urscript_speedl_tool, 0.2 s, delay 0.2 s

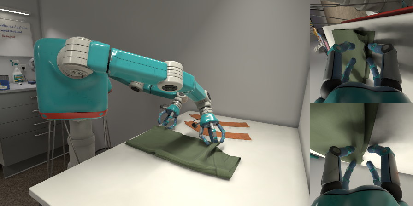R 269 342 796, 17 79 -59, 97 -23 -3, 45, tips 0 -30 123, 28 0 123, 0 28 123, -29 0 123. L 60 344 1023, -50 67 -55, -23 50 83, 44, tips 0 29 123, 28 0 123, 0 -28 123, -28 0 123. Base. Camera 1177, 0 21 98, 100 -2 0

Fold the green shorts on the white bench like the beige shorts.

speedl(in_tool([0.001, 0.004, -0.012, 0.00, 0.00, 0.00]), a=5) # right
rq_move(162) # right
set_thumb([0.000, 0.000, 0.000]) # right
set_index([0.000, 0.000, 0.000]) # right
set_middle([0.000, 0.000, 0.000]) # right
set_ring([0.000, 0.000, 0.000]) # right
speedl(in_tool([-0.002, 0.002, -0.017, 0.00, 0.00, 0.00]), a=5) # left
rq_move(162) # left
set_thumb([0.000, 0.000, 0.000]) # left
set_index([0.000, 0.000, 0.000]) # left
set_middle([0.000, 0.000, 0.000]) # left
set_ring([0.000, 0.000, 0.000]) # left
set_base([0.000, 0.000, 0.00])
